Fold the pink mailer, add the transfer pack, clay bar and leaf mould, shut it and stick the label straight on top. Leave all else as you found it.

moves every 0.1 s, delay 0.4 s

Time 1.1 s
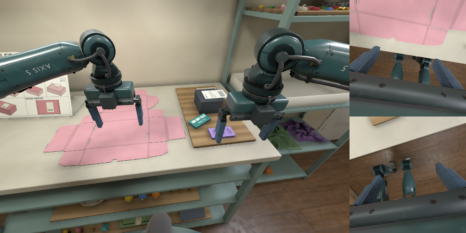C539 R542572316500600500600500508110e612528290 L459574334501600501600499508110e397533292

hold
B500501500
B500505501
B499511501
B498517502
B498521503
B498525504
B497530504
B497533504
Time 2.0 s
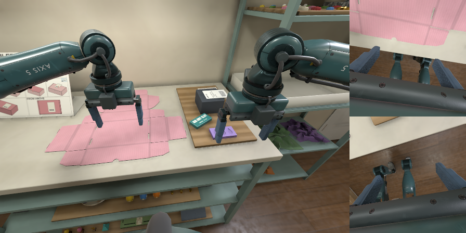C539 R542572316499600500600501508110e612528290 L459574334500600501600500508110e397533292

B497535504
B497537505
B496538505
B496538505
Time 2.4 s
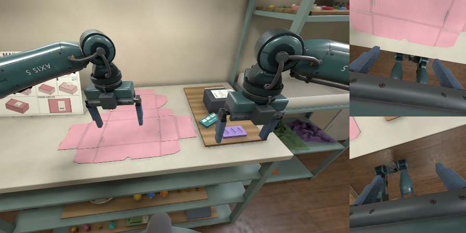C539 R542572316499600500600501508110e612528290 L459574334500600501600499508110e397533292

B497537505
B497535505
B497533504
B497530504
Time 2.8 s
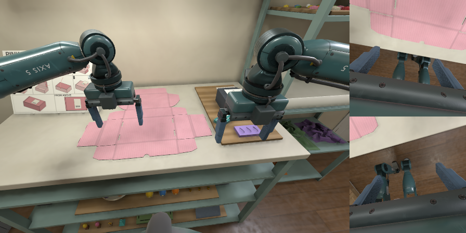C539 R542572316500600500600500508110e612528290 L459574334501600501600499508110e397533292

B498527503
B498522503
B498517502
B499512502
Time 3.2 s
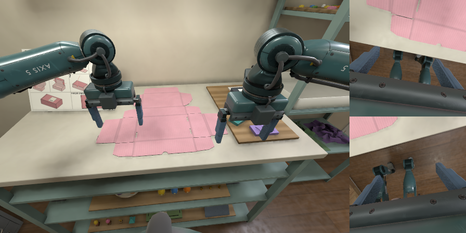C539 R542572316500600500600500508110e612528290 L459574334501600501600499508110e397533292

B499507501
hold
hold
hold
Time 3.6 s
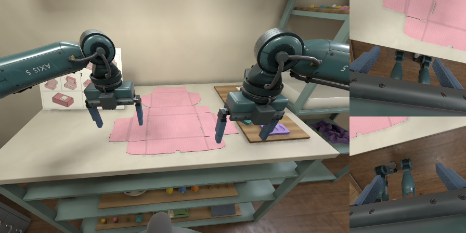C539 R542572316500600500600500508110e612528290 L459574334501600501600499508110e398533292

hold
hold
hold
hold
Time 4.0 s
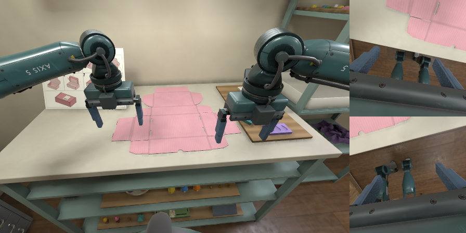C539 R542572316500600500600500508110e612528290 L459574334501600501600499508110e397533292

R500502500 L500502500
R500507500e500507500 L500508500e500507500
R500516500e500516500 L500516500e500516500
R500523500e500523500 L500523500e500523500
R500528500e500525500 L500527500e500525500
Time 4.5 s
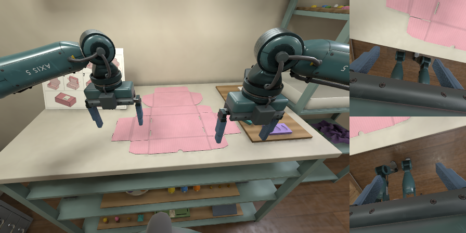C539 R542572316500600500600500508110e612528290 L459574334501600501600499508110e397533292

R500527500e500525500 L500527500e500525500
R500525500e500524500 L500525500e500524500
R500522500e500523500 L500523500e500523500
R500519500e500521500 L500519500e500521500
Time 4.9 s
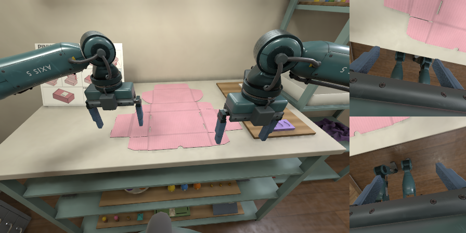C539 R542573316500600500600500508110e612527290 L459575334501600501600499508110e397532292

R500511500e500515500 L500511500e500515500
L500503500
hold
hold
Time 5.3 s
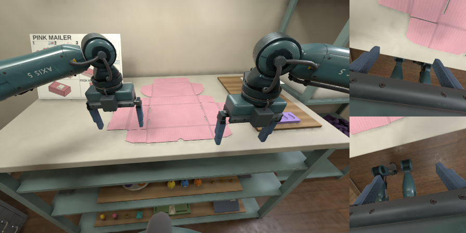C539 R542573316500600500600500508110e612527290 L459575334501600501600499508110e397532292

hold
hold
R503504521503500500486 L497503515503500500486
R505507542507500501473 L494506529507500501473
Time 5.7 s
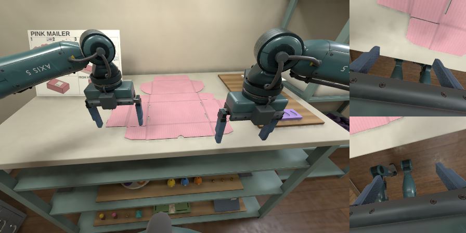C539 R542572316500600500600500508110e612528290 L459574334501600501600499508110e397533292

R506509553509500501500 L493507537508500501500
R506508553509500501470 L493506537509500501467
R506508553509500500500 L492506536509500501500
R506508554509500500474e492502508 L492507536509500501472
R506508554510500501500e490501509 L493506536509500501500
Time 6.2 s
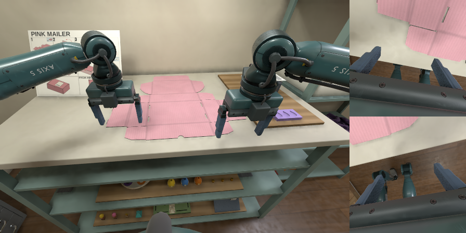C539 R543574325499600504600501508099e611529291 L458575340500600505600499508101e398533293

R506507553510500501479 L493506536509500501476
R506507553509500501500 L493505536509500501500
R506507554509500501481 L493506537509500501480
R506508553510500501500 L493506536509500501500
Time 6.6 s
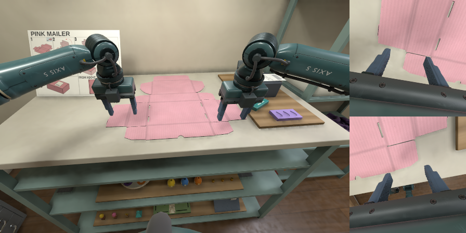C539 R545577347498599516600500508063e608531295 L455578355499599517600500508065e401535295

R506507553510500500481 L493506536509500501481
R505507553510500500500 L493505536509500501500
R505507554510500501482 L493505536509500501481
R506507553509500501500 L493506536509500501500
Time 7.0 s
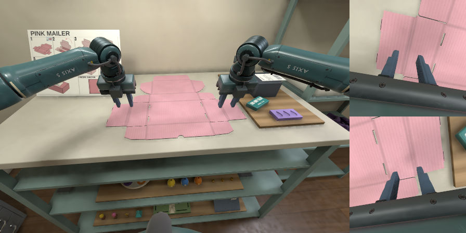C539 R548580369497596528600501508033e603533299 L452580371498596529600500508033e405536297

R505506549509500501500 L494505533509500501500
R503504532 L496503521506500500500
R501501512503500500500
R500499502
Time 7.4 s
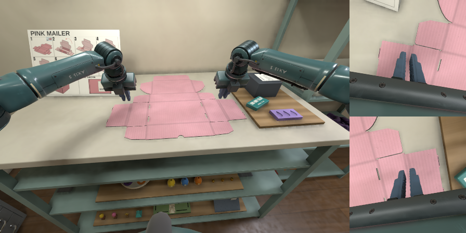C539 R551583391497591541600500508005e594536305 L449582386496591541600500508005e411538300

L500499500
hold
L500500500
R500501500 L500502499
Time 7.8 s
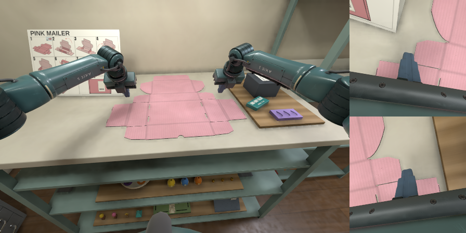C539 R552585404496588548600500509000e586538309 L447584395496588548600500508000e415540302

R499510499 L501511499
R499519498 L502520500
R499519499 L502520500
R500513500 L501513500
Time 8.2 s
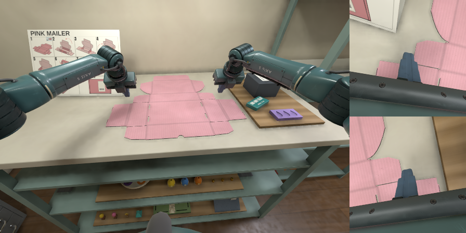C539 R552585404496588548600500508000e587539309 L447583395496588548600500508000e415540302

R500506500 L500507499
hold
hold
hold
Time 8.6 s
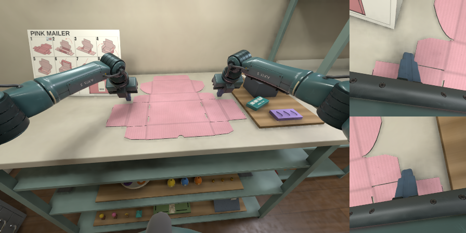C539 R552591404496588548600500508000e587541309 L448589395496588548600500508000e415542302

R500501500 L500501500
R500502500
R500503500 L500502500
R500503500
R500503500 L500503500
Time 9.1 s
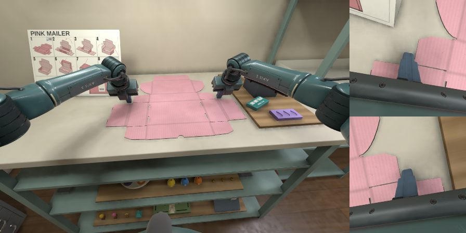C539 R552592404496588548600500508000e587542309 L448591395496588548600500508000e415543302

hold
R498504494 L498503494
R494504483 L495503483
R490504473 L491503474
R488503469 L488503472
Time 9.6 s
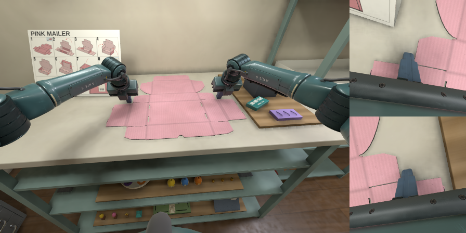C539 R552593404496587549600500508000e587542309 L448591395496587549600500508000e415543302

R487504471499501500500 L487503473
R486505471 L486502472498501500500
R484504468 L485503471
R483504467 L485502470
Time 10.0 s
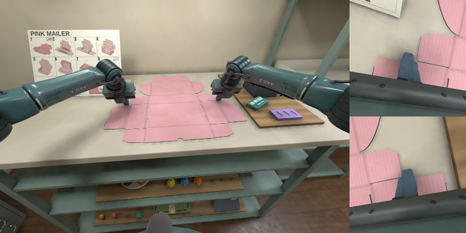C539 R550593397496587549600500508000e592542307 L446591388496587549600500508000e408543299

R483505466 L485502469
R483505466498500500500 L484502469
R484505466 L484502470
R483504466 L485503471
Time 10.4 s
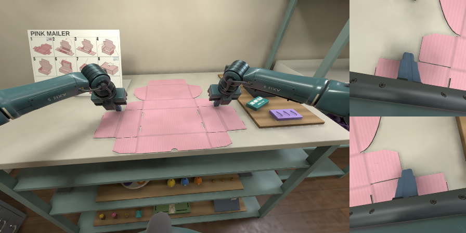C539 R544593385497587550600500507000e597541304 L440591377497587549600500507000e396543292

R484504468 L486502472499501500500
R485504470 L487502473
R487504473498500500500 L488503476
R489504476 L489502479
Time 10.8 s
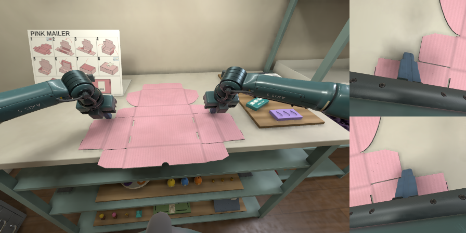C539 R538593373497587550600500507000e601540302 L434591365497587549600500507000e386543283

R491504481 L492502484
L496502492
hold
hold
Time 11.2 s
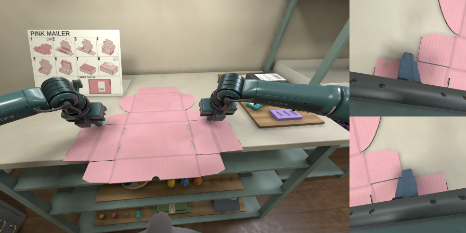C539 R533593362497587550600500506000e601540301 L429591354497587549600500506000e378543274

R498490501497502502500 L503488497498500500500
R498478504495504505500 L509477491497500499500
R499479509492509511500 L522477481496501497500
R500493510488514516500 L533491469493501495500
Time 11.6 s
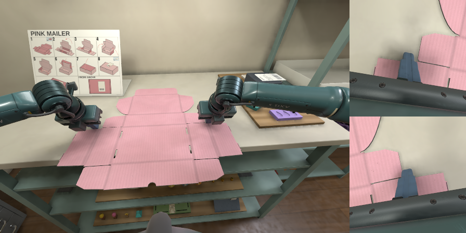C539 R531593359497587549600500506000e602540301 L427591351497587549600500506000e376543271

R499500512485517519500 L539498464491501494500
R498501513484518520500 L541500462490502494500
R498500513485518520500 L540500462490502494500
R499501512485518519500 L541500461490501494500
